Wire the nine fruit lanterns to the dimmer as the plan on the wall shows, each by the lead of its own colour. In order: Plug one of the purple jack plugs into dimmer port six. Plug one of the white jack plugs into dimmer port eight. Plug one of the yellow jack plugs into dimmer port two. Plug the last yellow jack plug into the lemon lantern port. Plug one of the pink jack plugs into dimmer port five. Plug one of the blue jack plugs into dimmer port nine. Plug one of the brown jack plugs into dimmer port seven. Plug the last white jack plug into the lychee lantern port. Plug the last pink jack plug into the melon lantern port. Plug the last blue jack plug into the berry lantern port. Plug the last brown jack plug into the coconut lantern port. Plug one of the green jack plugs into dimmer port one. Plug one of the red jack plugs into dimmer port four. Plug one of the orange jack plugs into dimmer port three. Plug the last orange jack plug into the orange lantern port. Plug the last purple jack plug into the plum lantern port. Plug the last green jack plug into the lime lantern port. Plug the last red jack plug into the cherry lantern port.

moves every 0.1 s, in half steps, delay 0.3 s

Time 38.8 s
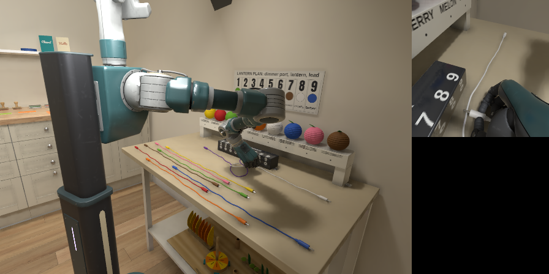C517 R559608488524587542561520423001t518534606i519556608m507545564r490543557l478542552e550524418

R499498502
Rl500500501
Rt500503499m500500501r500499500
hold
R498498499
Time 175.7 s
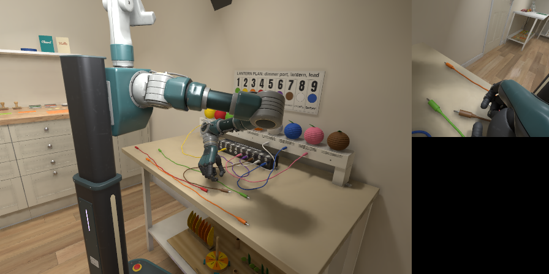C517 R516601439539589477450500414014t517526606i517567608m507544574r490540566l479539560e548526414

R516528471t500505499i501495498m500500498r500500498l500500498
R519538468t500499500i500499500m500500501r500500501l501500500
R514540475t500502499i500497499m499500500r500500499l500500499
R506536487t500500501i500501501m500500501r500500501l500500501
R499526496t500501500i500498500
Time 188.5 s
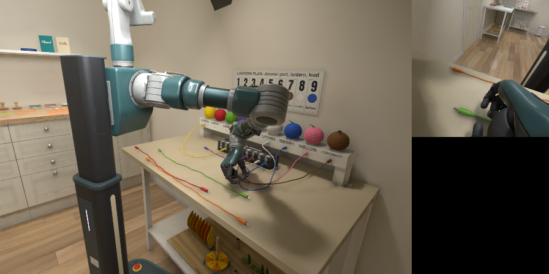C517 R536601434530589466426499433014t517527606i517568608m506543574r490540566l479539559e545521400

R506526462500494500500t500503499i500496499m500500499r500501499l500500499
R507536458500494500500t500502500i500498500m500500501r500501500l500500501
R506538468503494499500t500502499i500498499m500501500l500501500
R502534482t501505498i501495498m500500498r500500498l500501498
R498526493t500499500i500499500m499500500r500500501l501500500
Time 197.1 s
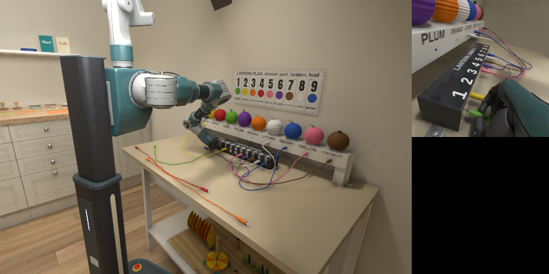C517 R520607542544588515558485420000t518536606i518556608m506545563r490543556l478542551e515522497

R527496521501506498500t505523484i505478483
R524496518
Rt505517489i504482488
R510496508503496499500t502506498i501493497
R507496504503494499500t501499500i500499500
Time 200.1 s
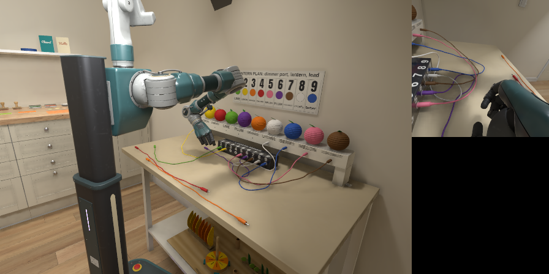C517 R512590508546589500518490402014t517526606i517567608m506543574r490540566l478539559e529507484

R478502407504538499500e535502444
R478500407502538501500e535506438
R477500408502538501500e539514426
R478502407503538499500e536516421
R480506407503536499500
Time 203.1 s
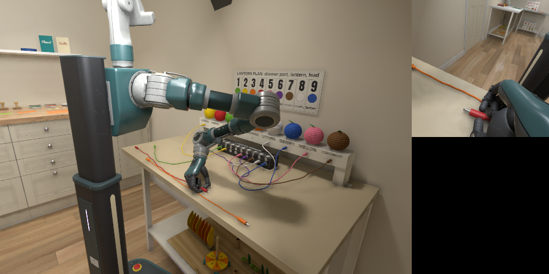C517 R501612434533589469433499425004t518533606i519560608m507543574r490540566l478539560e549528424

Rt500506497i501493496m500500497r500500497l501500498
Rt500509496i501490495
Rm500500497r500500497l501500497
Rm500500497r500500497l501500497
Rt501509496m500500497r500500497
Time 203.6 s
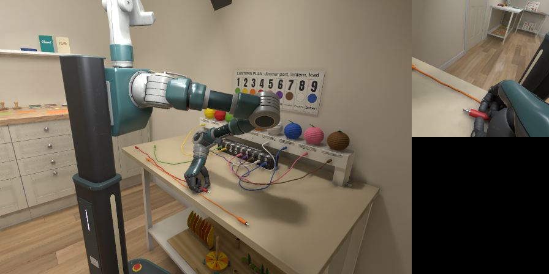C517 R501612434533589469433499426000t518535606i519557607m507543573r490540565l479539559e549528424

Rm500500497r500500497l500500498
Rm500500497r500500497l500500498
hold
R499500502m500500497r500501498l500501498
R499490502
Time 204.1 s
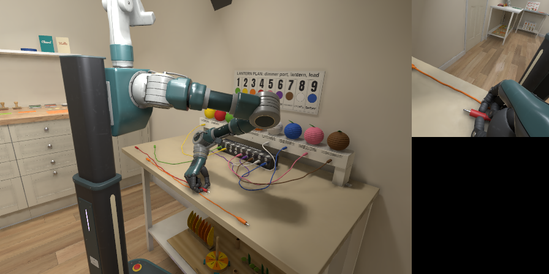C517 R501612434533589469433499425000t518535606i519556607m507543568r490540560l479539555e549528424

R497476501
R496464499t501508496i502492496m500501498r500501499l500501499
R497456501t500505498i501495498
R501444509500496500500t500504498m500501499r499501499l500501499
R506440521500488500500r499501499
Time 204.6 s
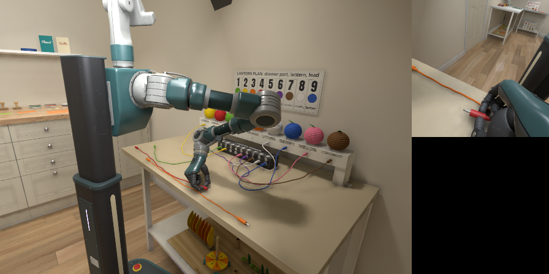C517 R501608434533589469433499425000t518535606i519556608m507543564r490541558l479540552e549527423

R514458540497478501500r500502499
R522482556496470501500t501506498i501494497
R525496565496466501500t501507497i501493496
R526498568496462501500t501505498i501496497
R527498566496462501500e493496572
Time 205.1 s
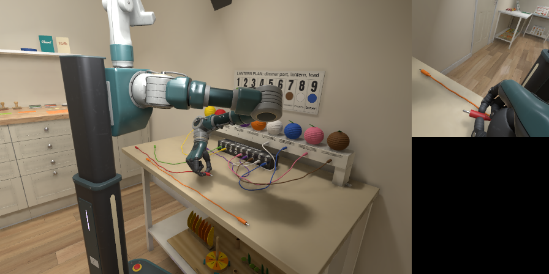C517 R504596442536589474445498417001t518535606i519556608m507545563r490543556l478541551e550523427

R525500565497462501500m500500501e492494565
R524500567497464501500t500504498i501495498e491490560
R526500568496464501500e488482563
R527498566496462499500e485472565
R527498566496462499500e483478558
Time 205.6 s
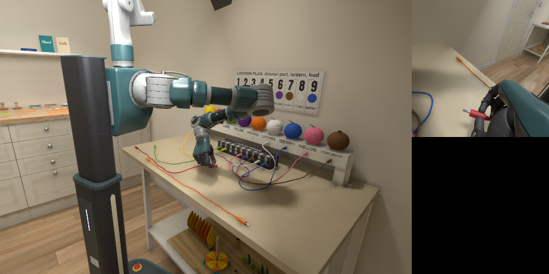C517 R512596459542589483473494404001t518535606i519556608m507545563r490543556l478541551e549522442

R527498566496464499500t501505498
R527498566496464499500
R527500566498462499500
R527500566496462499500t500506497
R527498566496462499500i501494496
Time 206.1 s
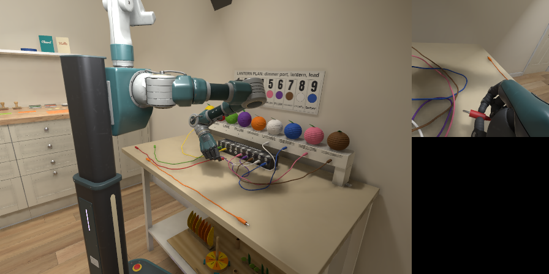C517 R520596477546589494506490401001t518535606i519556608m507545564r490543556l478541551e545518458

R526498568496462499500t501508497i501493496m500500499
R526502568499464497500t501508496i501492495
R526508569499464497500t501509495i501491495
R526524574499468497500t501510495i502491495e480500536
R524540573499474497500e476510543
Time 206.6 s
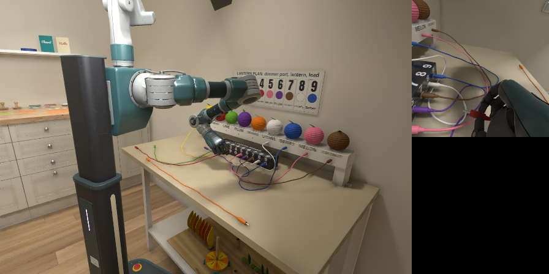C517 R528597496546589507540487409000t517535606i519556608m507545563r490543556l478541551e542515467

R519548563499480497500
R514542547501486498500e485536520
R508524526500494500500
R505506510
R501500503t501508496i501492496
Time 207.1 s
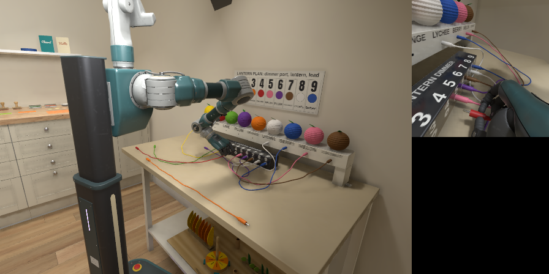C517 R535606514544588516560484422000t518535606i519556608m507545563r490543556l478541551e536517476

R499498502t500505497i500495497
Rt500504498i500496498
R498498499
Rm500500501
hold
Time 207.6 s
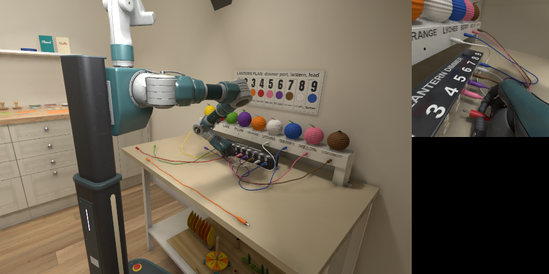C517 R536607517544588517561484423001t517535606i519556608m507545563r490543556l478541551e535520477

hold
R502496501
R506494502
R506494502
R505496504
R503498505
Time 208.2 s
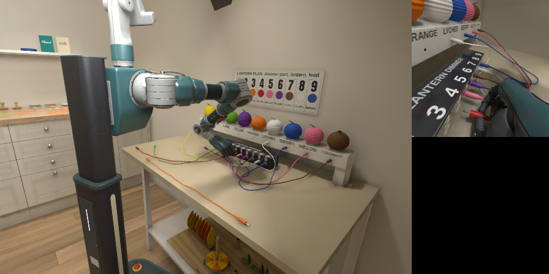C517 R537607517544588517561484423001t517535606i519556608m507545563r490543556l478541551e535520477

R503500505
R504500506
R504498506
R503498503
hold
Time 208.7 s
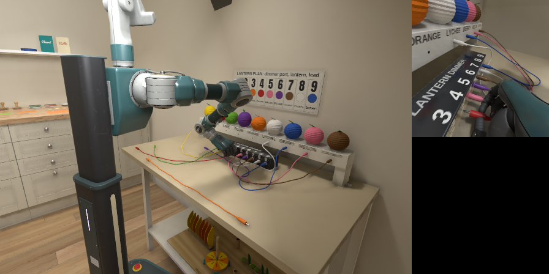C517 R539607519544588517561484423001t517535606i519556608m507545563r490543556l478541551e536519477

Rt501505498i501495498
Rt502506497i501494497
Rt502507497i501493496m500500499
Rt502510495i502490494m499500500
Rt503517490i504484489m500500501r499499501l501500501
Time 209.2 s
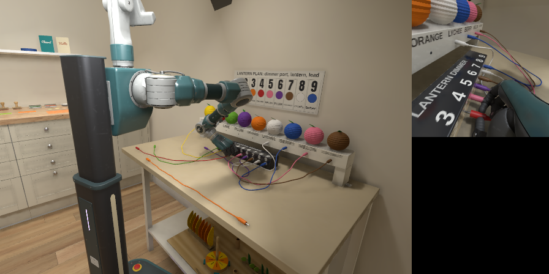C517 R539607519544588517561484423001t517535606i519556608m507545563r490543556l478541551e535519477

R501498503t504524484i505479484m500500501
R501498503500504500500
R503498505501508498500m500500499r500501499l500500499
R504498506501510498500i505478484
R508498509500510500500
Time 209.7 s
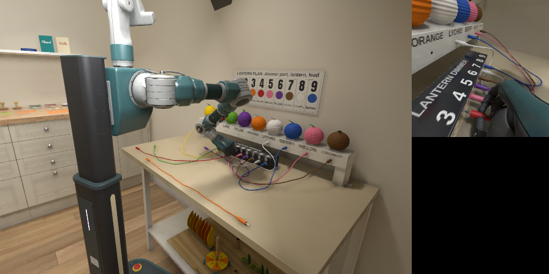C517 R539607520544588517561484423000t517535606i519556608m506545564r490542557l479541552e535519477

R511498510500510500500
R517498514502508501500
R522498518503506499500
R525498521501504498500
R518498516
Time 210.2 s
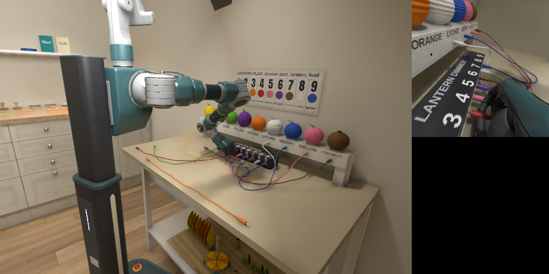C517 R540607521545588513555484418000t515536606i519556608m507544563r490543556l478541551e534520479

Rt506516491i504483489
R510496508503498499500t503505498i501494497
R507496504503494499500t502499500i500501500
R507496504500492500500t502498500
R500498500498494499500t502498500i500502500
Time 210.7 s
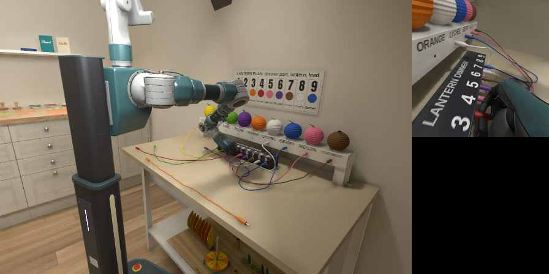C517 R542607522545588512553484417000t512537605i518556608m507544563r490543556l478541551e533521480

R494498494500494500500t501497500i500502500
R490498491500492500500t501494501i499506500m500499502r500499502l500499501
Rt502495501m500499506r500498503l500499503
Rt503499501i500503499r500497504
Rm500500506r500499506l501499505
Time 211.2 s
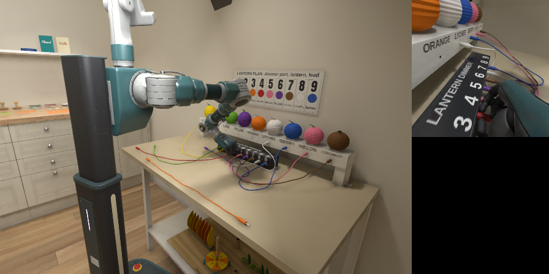C517 R543607523545588515558484420004t514533605i518559609m507544563r490543556l478541551e535520479

Rm500500506r500499505
R496496499t501501500r500500504l500500503
R494482498l500500502
R490466497t501500500r500500502
R485446495l501500501
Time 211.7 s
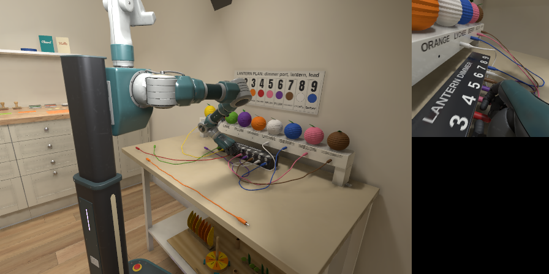C517 R542606522544588516560484421008t517531606i518563607m507543573r490540564l478540557e535519478

R481432494l501500501
R478422489i500499500
R480422483t500496500i499503500
R482430477t500495500i499504500
R486444479e502456486
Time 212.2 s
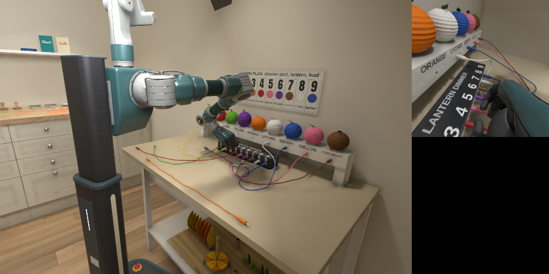C517 R539594521544588516560484421007t518531606i518563607m507543574r490540566l479539559e536513476

R490470486
hold
R498500499
hold
hold
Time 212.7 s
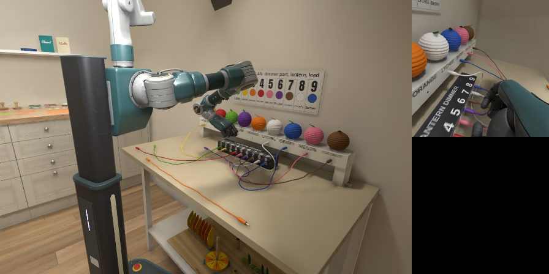C517 R536580517545588516560484421014t518526606i517567608m507543574r490540566l479539559e538502471

R496498499
B495497500
B484491500
B470483500
B460478499
B459477499
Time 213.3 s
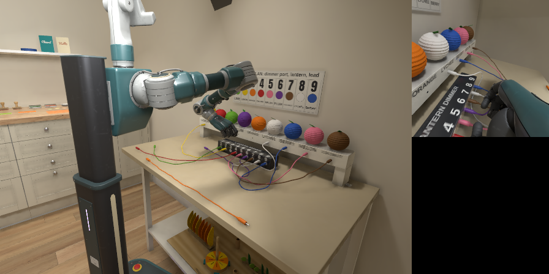C517 R536580517545588516560484421014t518526606i517567608m507543574r490540566l479539559e538502471

B468482499
B484491500
hold
hold
hold
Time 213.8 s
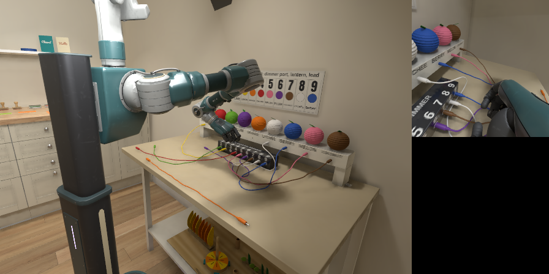C517 R536580494545588516559484421014t518526606i517567608m507543574r490540566l479539559e538502450

hold
hold
hold
hold
hold
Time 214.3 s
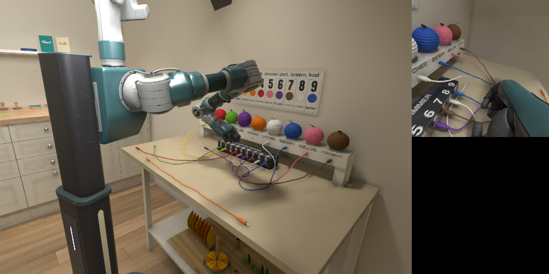C517 R536581496545588515559484421014t518526606i517567608m507543574r490540566l479539559e538502450

R481500500500492500500
R465502499502486501500
R452504499502480501500
R443506500502474501500
R430506500501468503500
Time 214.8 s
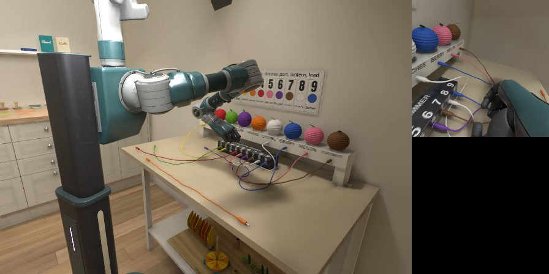C517 R535580495544588516561484422014t518526606i517567608m507543574r490540566l479539559e538502450

R422508500503466503500
R418508501503464503500
R416508500501462503500
R416508500501462503500
R416510500501462504500
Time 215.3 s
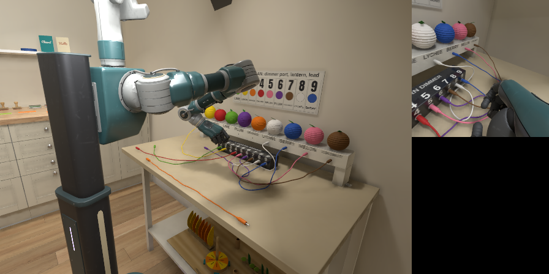C517 R519582496537588529579487440014t518526606i517567608m507543574r490540566l479539559e535502454

R417508502501462504500
R417508502501462503500
R415508502501462503500
R416510500501462504500
R418508501501462504500
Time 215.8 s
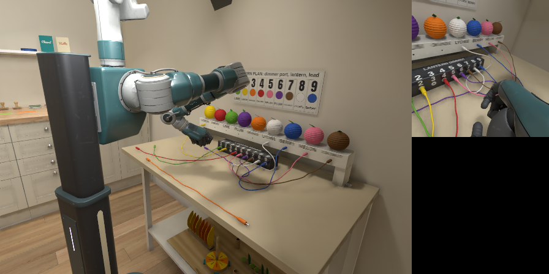C517 R497584497522589540595490470014t518526606i517567608m507543574r490540566l479539559e527504464

R417508502501462504500
R417508502501462504500
R417510502499462504500
R417510502499462504500
R415510502499462504500
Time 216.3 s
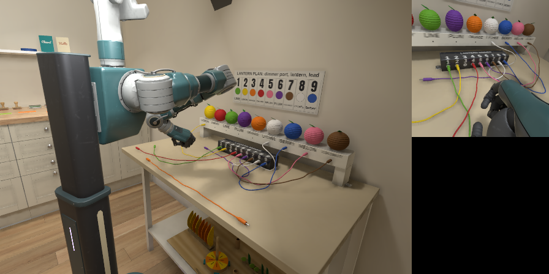C517 R474587497503589546600494505014t518526606i517567608m507543574r490540566l479539559e516507475

R417514502499462504500
R417520502499462504500e460520520
R420532501499462504500e479556512
R423544502499464504500e497586501
R434546502499470504500e506592494
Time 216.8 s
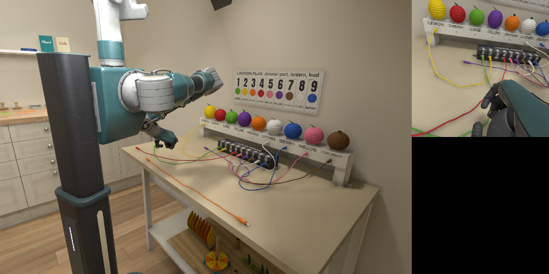C517 R451590498485589542592497539014t518526606i517567608m507543574r490540566l479539559e503509483

R449540502499476502500e506578489
R470524501500486500500e507546492
R490508499
hold
hold
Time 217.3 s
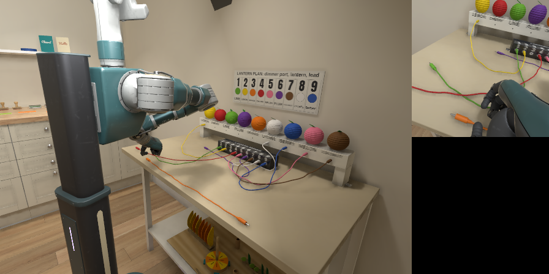C517 R432600499470589534577500564014t518526606i517567608m507543574r490540566l479539559e500528484

R498500499
hold
hold
R497500501
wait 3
R493516515499502502500t500501500e509522492
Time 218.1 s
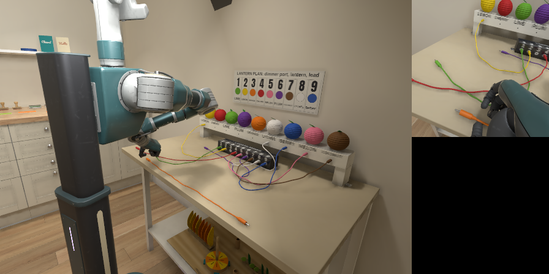C517 R431601499470589534575500566014t518526606i517567608m507543574r490540566l479539559e500530483

R488532530499504502500t500503499i501497499r500500499e506544487
R488540530500504500500t500502500i500498500r501500500e497546489
R491540522501504498500r500500499e497542491
R494536511t500505499i500496499m500500498r500500498l500500499e497534491
R497526503t500499500i500499500m500500501r499500500l500500501
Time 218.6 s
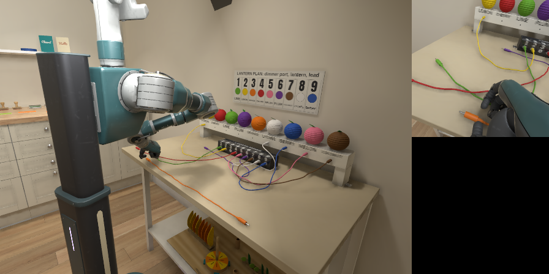C517 R430605503470589534576501564012t518528606i518566607m507543574r490540566l479539559e501534482

R500514500t500503499i501496499m500500499r499500500l500500499
Rt500499501i500501501m500500501r500500501l500500501
Rt500500501i500499500
Rt499503499i500496499m500500498r500501498l500500498
Rt500506498i501493498m500500497r500500497
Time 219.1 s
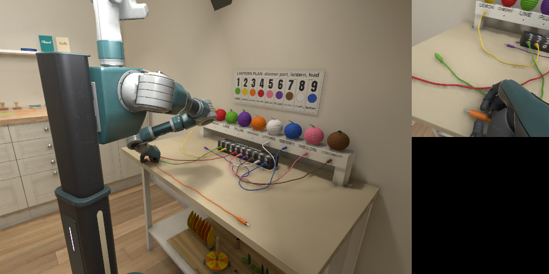C517 R429612505470589535577501564007t518531605i518563607m507543573r490540565l479539559e500541480

Rt500508497i501492497m500500497r500500497l501500497
Rt500507498i501494498m500500497r500500497l501501498
Rt500506499i501495499m500500497r500500497l501501498
Rt500506499i501494499m500500497r500500497l500500498
Rt500507498i501493498m500500497r500501497l500500498
R498500499m500500497l500500498
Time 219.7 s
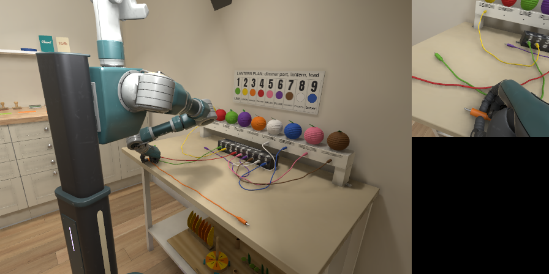C517 R429612505471589535577501564000t518535604i519558605m507543569r490540561l479540556e500541480

R498490499t500508497i501492497m500500497r500501498l500501498
R496476499
R496464499t500507497i501493497m500501498r500501498l500501498
R501456498t501504498i501496497
R510444501499506502500t501503499i501496498m500501499r500501499
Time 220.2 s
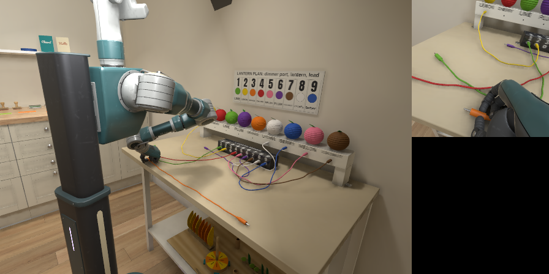C517 R429611505471589535577501564000t518536605i519557607m507543565r490541558l478541553e500541480

R522440503499512502500
R542456507500522500500m500501500
R558480508500530500500
R568496512499536502500e534484486
R572500513499538502500e532478487
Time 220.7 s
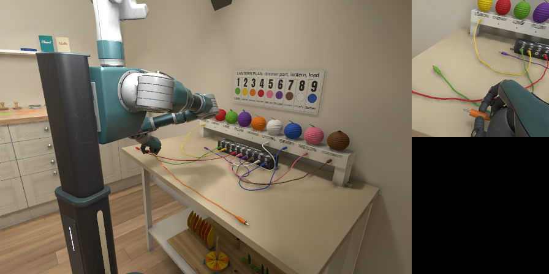C517 R433597506472589536581502559000t518536606i519557607m507545563r490542556l478542551e505534480

R573498515499538502500m500500501l500500501
R571498515499538502500t500504498
R572500513499538502500e531480483
R572500513499538502500e528470486
R571500515499538502500e526472485
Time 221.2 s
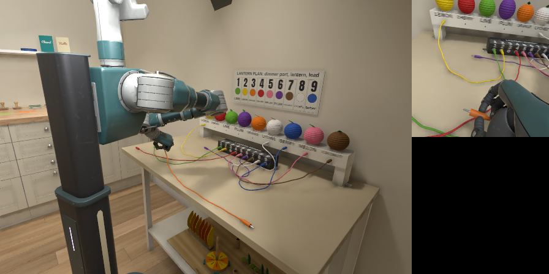C517 R450596510482589542595503532001t518535606i519557607m507545563r490542556l478542551e512531476

R572500513499538502500e523468487
R573498513499538502500l501500500e518454491
R571498515499538502500e518462489
R571498515500536500500
R571498515499536502500
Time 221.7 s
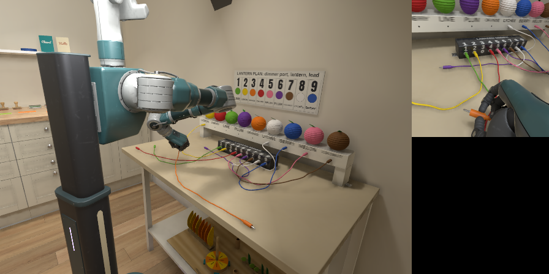C517 R471597513496589546600506498001t518536606i519557607m507545564r490542556l478542552e520524472

R573498513501538503500
R572500513502538501500
R571500515500538500500
R571500515499538502500
R573502515501538503500
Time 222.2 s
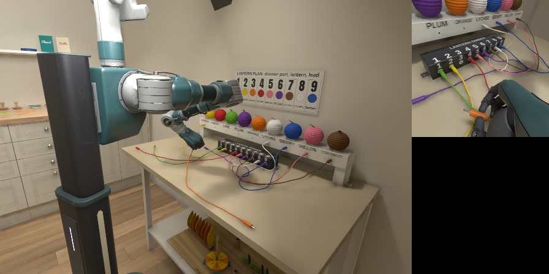C517 R491596517510589545593508464001t518536606i519557607m507545564r490542556l478542552e526520467

R575506514504536501500
R577522515502532501500
R577540515502528501500
R568548512500522500500t501504498
R550542508501514498500t501505498m500500499
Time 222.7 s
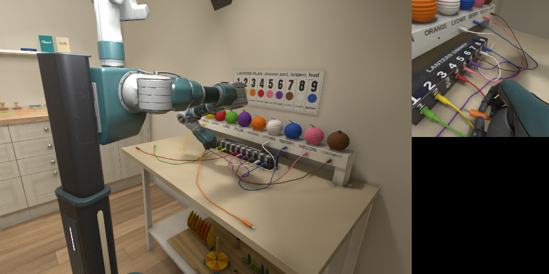C517 R512597521523589540575510434001t518536606i519557607m507545564r490542556l478542552e529521463

R527524507501506498500t502506497i501494497
R511506506t501507497l500500499
R503498503t500504498i501496498r499501499
R501498503502500501500r499501500
Ri500496498
